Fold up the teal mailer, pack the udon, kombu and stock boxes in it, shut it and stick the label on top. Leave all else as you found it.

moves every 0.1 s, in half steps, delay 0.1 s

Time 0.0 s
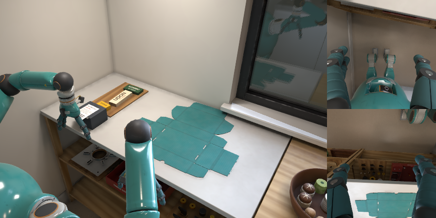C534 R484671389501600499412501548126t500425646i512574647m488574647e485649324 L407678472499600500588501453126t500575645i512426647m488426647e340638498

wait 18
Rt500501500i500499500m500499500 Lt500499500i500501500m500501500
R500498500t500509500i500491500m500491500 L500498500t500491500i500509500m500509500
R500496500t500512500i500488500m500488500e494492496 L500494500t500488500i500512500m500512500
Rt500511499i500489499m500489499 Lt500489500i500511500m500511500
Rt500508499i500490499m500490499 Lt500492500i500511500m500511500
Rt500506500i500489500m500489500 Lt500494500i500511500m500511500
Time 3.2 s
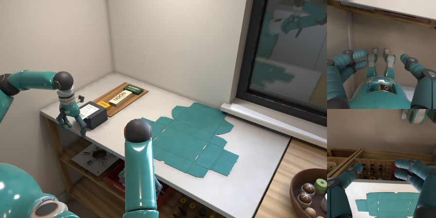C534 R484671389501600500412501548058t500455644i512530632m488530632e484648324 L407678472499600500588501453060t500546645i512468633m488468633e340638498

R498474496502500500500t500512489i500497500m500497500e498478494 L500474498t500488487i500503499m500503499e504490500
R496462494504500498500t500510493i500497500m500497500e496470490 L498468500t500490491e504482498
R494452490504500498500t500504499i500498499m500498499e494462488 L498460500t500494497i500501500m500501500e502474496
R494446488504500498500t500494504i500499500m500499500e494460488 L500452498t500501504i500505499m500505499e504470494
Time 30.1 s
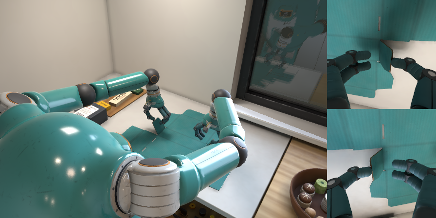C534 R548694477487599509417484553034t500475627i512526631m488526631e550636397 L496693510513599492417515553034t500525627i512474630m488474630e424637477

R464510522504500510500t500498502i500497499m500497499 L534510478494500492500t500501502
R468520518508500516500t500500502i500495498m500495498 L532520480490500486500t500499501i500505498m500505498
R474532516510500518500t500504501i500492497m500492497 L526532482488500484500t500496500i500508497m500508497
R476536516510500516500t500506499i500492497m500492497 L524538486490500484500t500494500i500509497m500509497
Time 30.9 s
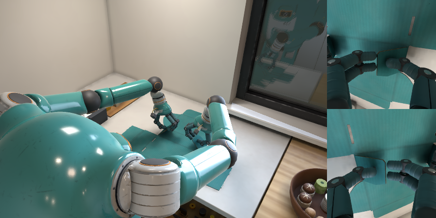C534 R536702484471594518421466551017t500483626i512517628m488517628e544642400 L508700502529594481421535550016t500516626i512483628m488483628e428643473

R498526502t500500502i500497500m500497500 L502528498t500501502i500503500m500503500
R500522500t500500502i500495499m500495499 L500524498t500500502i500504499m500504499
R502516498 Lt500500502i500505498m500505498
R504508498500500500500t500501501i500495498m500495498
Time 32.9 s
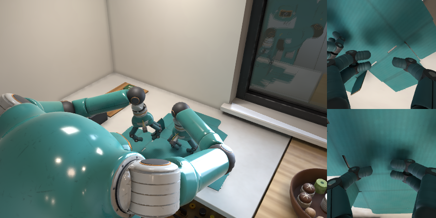C534 R524709477509599514416500554031t500475630i512523631m488523631e543646398 L484694477518598506404518478037t500528629i512473630m488474630e402656473

R500520500 L483516434504442492500
R502520498 L485518436504442490500e492532478
Ri500502504 L483522444504444490500e492526480
L481524452506450490500e494526480
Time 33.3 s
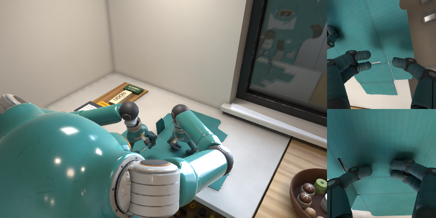C534 R523710477509598515416500554031t500475628i512522627m488523631e542647398 L480698463520597517423526441037t500528629i512473630m488474630e399664467

Rt500501502i500503505 L484530462508458492500e492520482
Ri500503506 L484538472508464492500e490522480
Ri500504506 L488538484508476494500
Rt500501502i500504506 L492536492506486496500
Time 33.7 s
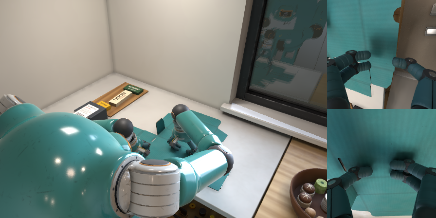C534 R523710477509598515416499554030t500475629i512522628m488523631e542647398 L476705455519594528446534423037t500528629i512473630m488474630e397670462

Ri500505507 L498526498
L500518502
Rt500500502i500506507 L500510502500500500500
Rt500500502i500507507
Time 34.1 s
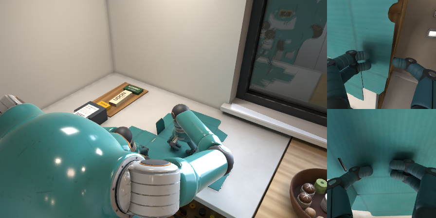C534 R523710477509598515416499554029t500476629i512521628m488523631e542647398 L475710454519593530450536421037t500528629i512473630m488474630e395673459

Ri500507508
Ri500508508
hold
Ri500509508
Rt500499502 L502498504
Ri500510508 L504498506
Ri500511508
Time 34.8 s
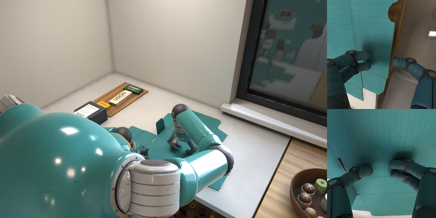C534 R523710477508598515416499554029t500476630i512521629m488523631e542647398 L475710455519593530450536421037t500528629i512473630m488474630e395673459

hold
Ri500512508
Ri500512509
R504524498i500513509
R504526498t500498501
Ri500514509
R504528500
Ri500515509
R504528498i500516509
hold
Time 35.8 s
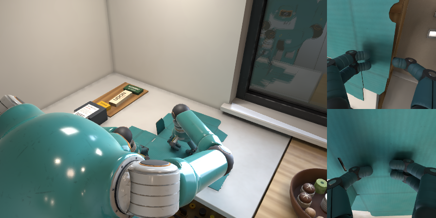C534 R523710477508599515415499553030t500476629i512521629m488523631e542647398 L475710455519593530450536421037t500528629i512473630m488474630e395673459

Ri500517510
Ri500518510
hold
Ri500519510
L504502504
Rt500498502 L508506508
Ri500520510 L512506512
L512500514
L510496514
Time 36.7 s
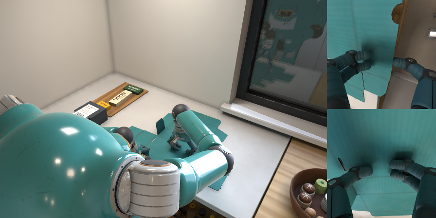C534 R523710477508599515415499553030t500476629i512521629m488523631e542647398 L477711456519593530450536421038t500528629i512473630m488474630e396673459

Ri500521510 L508492512t500498500
Rt500497501 L506486510
L504476508
L506470510498500500500t500497499
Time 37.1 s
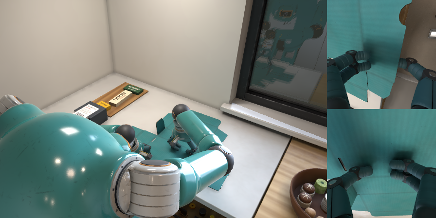C534 R523710477508599515415499553030t500476629i512522629m488523631e543647398 L478709457519593531450536422039t500529630i512473630m488474630e397672460

Ri500522509 L508466514496500502500t500496498
L512464518
L516464522t500495497
Rt500498502 L518466528
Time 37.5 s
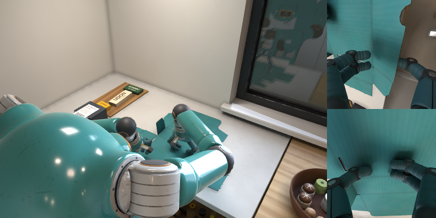C534 R523710477508598515415499553031t500475629i512523629m488523631e543647398 L479702460519594529449535421039t500530631i512473630m488474630e400669463

R502530498 L522468532t500494497
L524474536e520474520
R500530498t500498502 L526480538
L526488542t500494497
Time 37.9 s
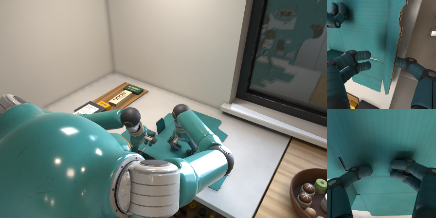C534 R524710477508598515415499553031t500475629i512523629m488523631e543647398 L483696465519594529449535421038t500529630i512473630m488474630e404665466

L528496542498500500500
Ri500519510 L526506542t500495498
L524516538
L520524534
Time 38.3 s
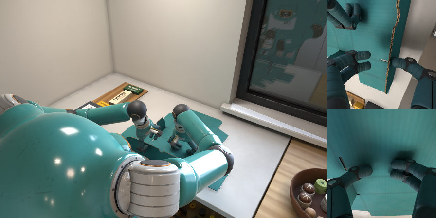C534 R524710478508598516416498554031t500475629i512524629m488523631e542647398 L488695473519594529449534421036t500527629i512473630m488474630e407662468

L518524530
Ri500518510 L512522524t500498500
L508516516t500499501
Rt500498502 L504510510
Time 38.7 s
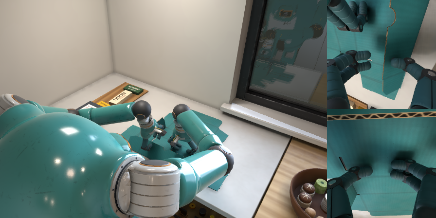C534 R524710478508598516416498554031t500475629i512524629m488523631e542647398 L491698478519594529449534421034t500525628i512473630m488474630e409661468

L504508508t500500502
Ri500517510 L500502504500500502500
L492492496498502502500t500500502
L480478486494508504500t500501502
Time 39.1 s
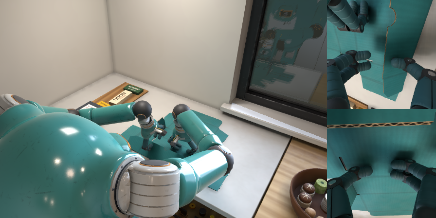C534 R524710478508598516416499554031t500475630i512524629m488523631e542647398 L492699479519594529449534421035t500525628i512473630m488474630e409661468

L466464478490514508500t500501502e480482518
L456458481490518508500e468462534
L452464487492524506500e454446543
Rt500499502i500516510 L452478495494530506500e446450537
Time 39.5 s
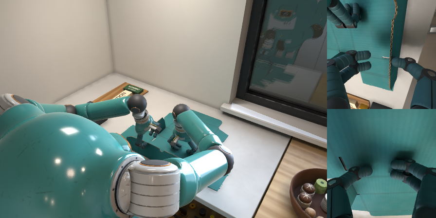C534 R524710478508598515416499554031t500475630i512524629m488523631e542647398 L485691474517596522441528425036t500527631i512473630m488474630e405657472

L454490501496532504500t500500499e444468523
L458498504496532502500t500501499
L458502506498532502500
L460502506498532500500
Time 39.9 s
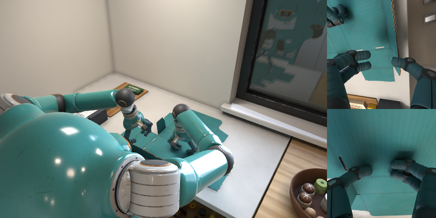C534 R524710478508598515416499554031t500475630i512523629m488523631e542647398 L475688473519597515424525440036t500527630i512473630m488474630e393649478

L464502506498530500500
L470502506500524500500
L478502504500518502500
Ri500515510 L488502504498510502500
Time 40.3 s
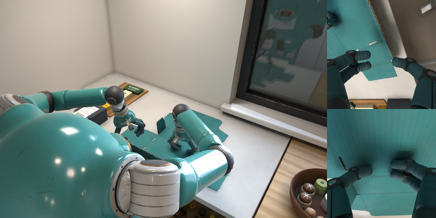C534 R524710478508598515416499554031t500475630i512523629m488523631e542647398 L467688473522597511413525457037t500528630i512473630m488474630e382647478

L496502504498504500500
hold
hold
Rt500500501
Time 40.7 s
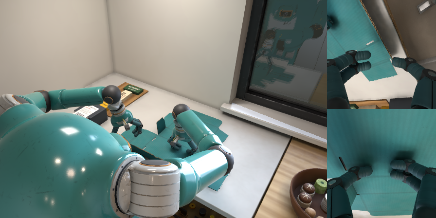C534 R524710478508598515416499554031t500475630i512523629m488523631e542647398 L465688474522597510411524462037t500528630i512473630m488474630e380646478

hold
hold
L502504504
L502506504
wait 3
L500516500500500502500
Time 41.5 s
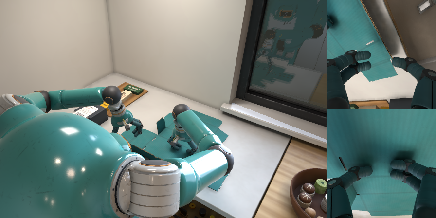C534 R524710478508598515416499554031t500475630i512523629m488523631e542647398 L465688474522597510411524462037t500528630i512473630m488474630e380646478

L498532502500502502500
Ri500514510 L500550506498504504500
L504558512498504504500
Rt500501501 L516552524498508504500
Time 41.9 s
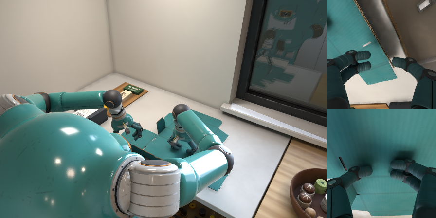C534 R524710478508598515416499554031t500475630i512523629m488523631e542647398 L465694474521597509410523463037t500528630i512473630m488474630e380648477

L528534536498514502500
L540512536500522500500
L546498529500528498500
L548490517500532496500
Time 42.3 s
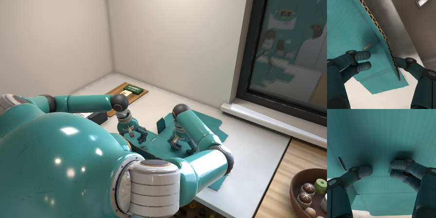C534 R523710478508598515416499554031t500476630i512523629m488523631e542647398 L470701480520598506406521472037t500528630i512473630m488474630e384650477

Ri500515510 L548490503500536496500t500499499
L544492491500538494500t500498499
L540494484500538494500
L536498478500538494500
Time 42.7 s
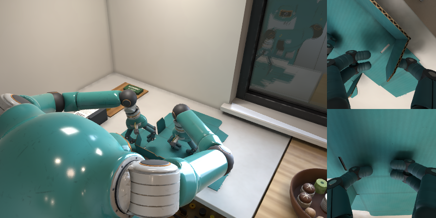C534 R523710478508598515416499554030t500476630i512523629m488523631e542647398 L480699481524597501403524497038t500529630i512473630m488474630e392648478

L532500470498538494500
L526506462498536494500t500498499
L521508456498534494500
L515512456498528496500t500498500
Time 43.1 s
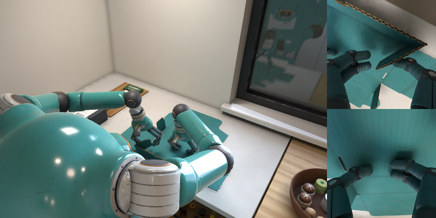C534 R523710478508598515416499554030t500476630i512523629m488523631e542647398 L487699474528596493407529524037t500528629i512473630m488474630e396648478

L512512462498518498500
L506508478498510500500
Rt500499500 L502502494500506500500
L500492512500504504500t500501500
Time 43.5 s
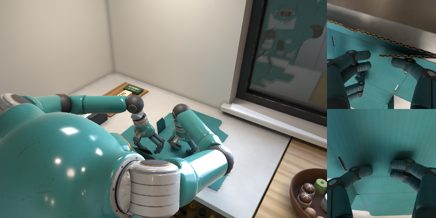C534 R523710478508598516416498554030t500476630i512523629m488523631e542647398 L489700465528595488413531538035t500526629i512473630m488474630e399650477

L496478528502504508500
L492460540506508512500
Ri500516510 L489450546506512514500
Rt500500501 L490454540506512512500
